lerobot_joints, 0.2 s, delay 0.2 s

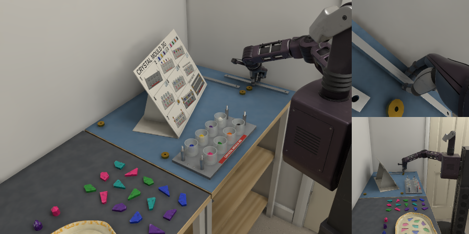R joints 94 40 -119 63 67 -75 106, 604 -375 13, 0 0 -100, 28 -96 0, 13, tips 13 27 105, 21 52 106, 5 52 105, -8 34 52, -17 33 46. Torso joints 613. Base. Camera -277 675 759, 68 -46 -57, -59 -80 -6
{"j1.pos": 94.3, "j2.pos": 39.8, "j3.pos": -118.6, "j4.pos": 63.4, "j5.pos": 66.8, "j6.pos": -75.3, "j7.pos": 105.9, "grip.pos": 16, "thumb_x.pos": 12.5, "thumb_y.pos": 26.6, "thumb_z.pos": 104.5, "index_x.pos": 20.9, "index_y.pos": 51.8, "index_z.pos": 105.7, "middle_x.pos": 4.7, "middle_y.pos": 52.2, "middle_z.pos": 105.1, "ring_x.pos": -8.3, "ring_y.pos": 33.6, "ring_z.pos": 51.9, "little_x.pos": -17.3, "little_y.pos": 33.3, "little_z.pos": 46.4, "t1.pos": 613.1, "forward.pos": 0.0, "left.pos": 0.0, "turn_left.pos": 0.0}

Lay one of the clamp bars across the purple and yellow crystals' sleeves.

{"j1.pos": 97.7, "j2.pos": 42.4, "j3.pos": -118.1, "j4.pos": 68.3, "j5.pos": 66.0, "j6.pos": -76.2, "j7.pos": 103.0, "grip.pos": 0, "thumb_x.pos": 14.5, "thumb_y.pos": 46.4, "thumb_z.pos": 96.6, "index_x.pos": 18.7, "index_y.pos": 40.0, "index_z.pos": 101.8, "middle_x.pos": 4.4, "middle_y.pos": 43.3, "middle_z.pos": 101.2, "ring_x.pos": -8.3, "ring_y.pos": 33.6, "ring_z.pos": 49.6, "little_x.pos": -17.4, "little_y.pos": 33.3, "little_z.pos": 44.1, "t1.pos": 613.2, "forward.pos": 0.0, "left.pos": 0.0, "turn_left.pos": 0.0}
